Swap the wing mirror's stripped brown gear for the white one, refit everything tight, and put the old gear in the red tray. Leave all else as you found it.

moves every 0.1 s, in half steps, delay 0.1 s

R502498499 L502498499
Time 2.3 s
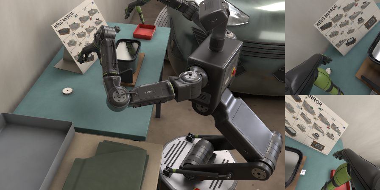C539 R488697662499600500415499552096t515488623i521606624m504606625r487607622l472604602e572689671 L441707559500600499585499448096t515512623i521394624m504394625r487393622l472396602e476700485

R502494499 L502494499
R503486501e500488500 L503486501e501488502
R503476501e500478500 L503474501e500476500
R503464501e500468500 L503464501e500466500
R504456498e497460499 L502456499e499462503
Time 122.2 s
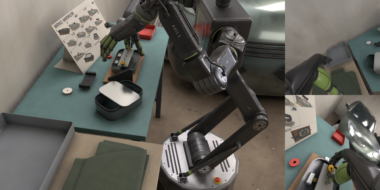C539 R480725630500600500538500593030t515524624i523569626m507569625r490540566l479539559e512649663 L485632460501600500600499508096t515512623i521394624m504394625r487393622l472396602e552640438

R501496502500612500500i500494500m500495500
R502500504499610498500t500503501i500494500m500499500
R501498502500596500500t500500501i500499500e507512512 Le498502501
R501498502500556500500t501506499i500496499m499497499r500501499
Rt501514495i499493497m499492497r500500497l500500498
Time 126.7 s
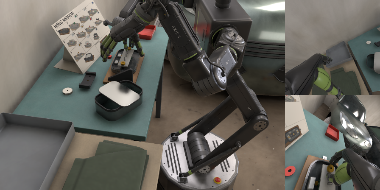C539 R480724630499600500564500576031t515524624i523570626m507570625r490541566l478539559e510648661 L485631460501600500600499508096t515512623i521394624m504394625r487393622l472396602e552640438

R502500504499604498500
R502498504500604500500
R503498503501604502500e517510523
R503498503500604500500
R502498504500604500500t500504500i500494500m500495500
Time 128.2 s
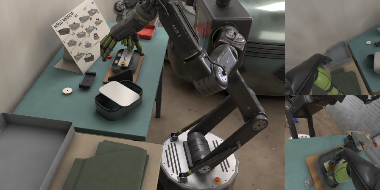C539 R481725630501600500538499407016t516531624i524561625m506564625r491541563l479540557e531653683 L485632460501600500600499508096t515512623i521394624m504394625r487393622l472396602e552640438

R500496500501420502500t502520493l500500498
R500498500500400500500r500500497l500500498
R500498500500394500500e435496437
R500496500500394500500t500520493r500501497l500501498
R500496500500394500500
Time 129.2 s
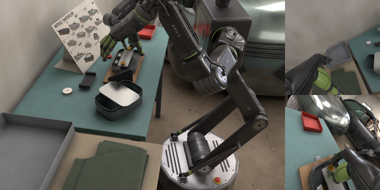C539 R480725630500600499584501554016t517531624i525561626m506564626r490542556l478542551e511650662 L485632460501600500600499508096t515512623i521394624m504394625r487393622l472396602e552640438

R503496501500394500500
R503498501500396500500e508474508
R503498501500396500500
R503496503500396500500
R503498503500396500500
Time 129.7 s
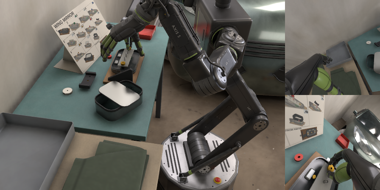C539 R480725630500600500501500600016t517531624i524561626m506563626r490542556l478542551e512644663 L485632459501600500600499508096t515512623i521394624m504394625r487393622l472396602e552640439

R503498503498396501500t499521493m499490496r499501499
R505498502497396499500e563514573
R505498502498396501500e579534581
R503498503498396501500e593534581
R503498503498396501500e600530572
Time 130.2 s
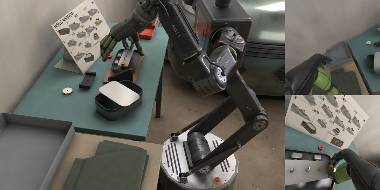C539 R480725630500600500418500557016t516531624i525561626m505563626r489543556l478542551e526645679 L485632460501600500600499508096t515512623i521394624m504394625r487393622l472396602e552640439

R504500505498398501500t499517495i498491497m500492497e601524560
R504500505498406501500t499506498i499496499m500497499
R502500505497416499500t500499500i500501500m500501500
R502500504497432499500t500497500i500503500m500503500
R502498504498464501500t500495500i500504500m500504500
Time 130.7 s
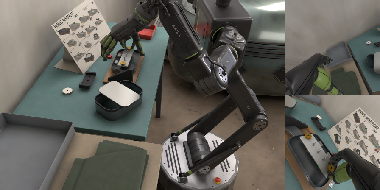C539 R481724630500600501404501473019t517530624i525563626m505565626r489543556l478542551e549650693 L485632460501600500600499508096t515512623i521394624m504394625r487393622l472396602e552640438

R502498504498490501500t499493500i499508499m500506499r500499502l500500502
Rt499496500m501503499r500498506l501498505
Ri499503500r500499505l501497505
R500498500500510500500r500499503l501498505
R500500500500542500500r501498503l500500503e485514496 Le500502500
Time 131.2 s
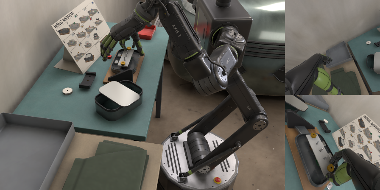C539 R481724630500600500407500464031t516524624i524570625m506570625r490541561l478540556e551650694 L485632460501600500600499508096t515512623i521394624m504394625r487393622l472396602e552640438

R500498500500570500500r501498503l500500502
R501498502500588500500r500499503l500500502
R500496500503600501500
R501498497503606501500r500501501
R499498498502606499500r500501501
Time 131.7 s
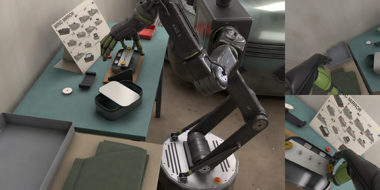C539 R481725630500600499407500536031t516524624i524569626m506570625r490539565l478539559e540653689 L485631460501600500600499508096t515512623i521394624m504394625r487393622l472396602e552640438

R500498500502604499500r500501501e410502430
R502498499502604499500
R503498501504606498500e433504433
R503498501503606497500e440478433 Le502498499
R500496500502604499500e449456435
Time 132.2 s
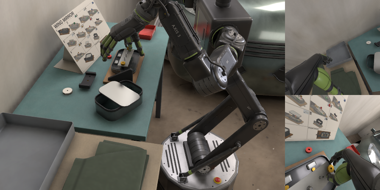C539 R480725630500600499478501598031t516524624i524569626m506570625r490540566l478539559e519655673 L485631460501600500600499508096t515512623i521394624m504394625r487393622l472396602e552640438

R500496500502606499500e463458446
R501496502502606499500
R501496502500606500500e487506481
R501496502500604500500
R502500504500604500500
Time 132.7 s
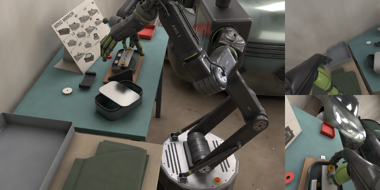C539 R480724630499600500569500572031t516524624i524569626m506570625r490540566l478539559e510649661 L485631460501600500600499508096t515512623i521394624m504394625r487393622l472396602e552640439

R502502504500604500500
R502498504500604500500
R503498503500602500500
R503498503500604500500t499502500i500497499m500498500
R503498503500604500500t499504500i500494499m500496500e539502548
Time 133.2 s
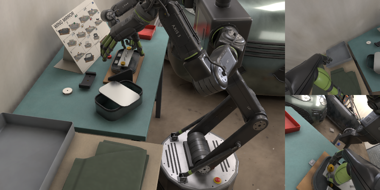C539 R480725630500600500599500483031t516524624i524569626m506570625r490540566l478539559e514654666 L485632460501600500600499508096t515512623i521394624m504394625r487393622l472396602e552640438

R503498503501604502500t500504500i500495500m500496500
R503498501501604502500t500504500i500496500m500496500
R503500501500602500500t500504500i500501500m500496500
R503498501498572501500t500504500i500502500m500496500
R503496501499530503500t500501500i500498500m500499500
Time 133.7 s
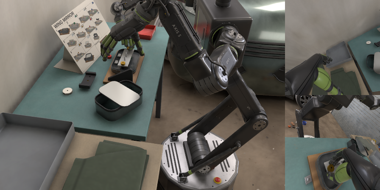C539 R480725630501600500543499410021t515529624i524565625m506565625r490540566l478539559e528654681 L485632460501600500600499508096t515512623i521394624m504394625r487393622l472396602e553640438

Rt501509498i499493499m500495498r500500499l501500499
Rt502517494i499489497m499491495r500500497l501500497
Rt502519493i499490497m499489495
R500498500500470500500t501515495i499493498m499492497r500500497
R500498500500426500500i498493498m500491497r500500497l501500498
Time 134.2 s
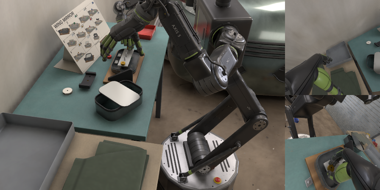C539 R480725631500600500540500408017t515532624i524562625m506564625r490540563l479539557e531654683 L485632460501600500600499508096t515512623i521394624m504394625r487393622l472396602e552640438

R499498498498402501500t500512496m500492497l501501498e432496440
R499498498498396501500t500515495i499492497m500491496r500500497l500500498
R502496499500394500500t500517494i499491497m500491496r500500497l500500498
R502496499500392500500t500519494i499490497m500490496l500500498
R502496499500394500500t500519493r500501498l500501498
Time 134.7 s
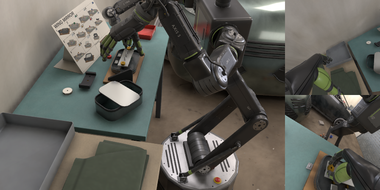C539 R480725630500600499597500475017t516531624i524562625m506564625r490540559l479540554e517654670 L485632460501600500600499508096t515512623i521394624m504394625r487393622l472396602e552640438

R502496499500394500500l500501498
R502496499500394500500t499518493r500501499e479480468
R503498501501394502500
R503498501501394502500r499501499l500501499
R503496501500394500500
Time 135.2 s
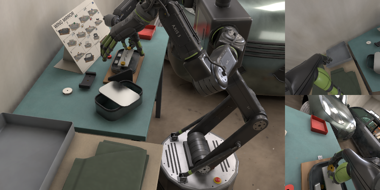C539 R480725630500600499574501567016t516531623i524562625m506564625r491541557l478541552e510650662 L485632460501600500600499508096t515512623i521394624m504394625r487393622l472396602e553640438

R503496501500396500500
R503498501500396500500r500502499
R503498503500396500500e520476526
R503498503500396500500
R503498503500396500500
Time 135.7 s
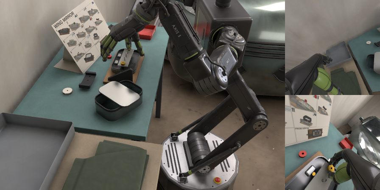C539 R480725630500600500485500599016t515531624i524561625m506563625r490543556l478542551e513645665 L485632460501600500600499508096t515512623i521394624m504394625r487393622l472396602e552640438

R503498503497396499500e557500565
R503498503497396499500e576518578
R504498505498398501500e590526580
R504498505498396501500e601532576
R502498505498396501500t500518494i498493497m500491496
